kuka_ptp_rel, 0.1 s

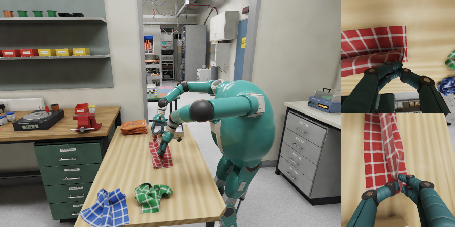R joints 69 69 -73 103 91 -43 44, 503 -180 78, 26 46 -85, 96 -4 28, 0, tips 0 0 140, 12 6 145, -12 3 144. L joints 96 50 -97 111 -115 65 172, 483 104 85, 37 -1 -93, 13 99 5, 0, tips 0 0 140, 12 1 142, -12 -5 145. Torso joints 482. Base. Camera 526 1110 668, -10 -94 -32, -99 11 -2

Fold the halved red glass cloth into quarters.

R: PTP_REL {A1 -0.94, A2 0.22, A3 -0.37, A4 0.53, A5 -0.72, A6 0.80, A7 0.20}
L: PTP_REL {A1 -3.41, A2 -0.36, A3 2.69, A4 0.68, A5 -2.05, A6 2.21, A7 -0.11}
SET_torso({t1 0.9})
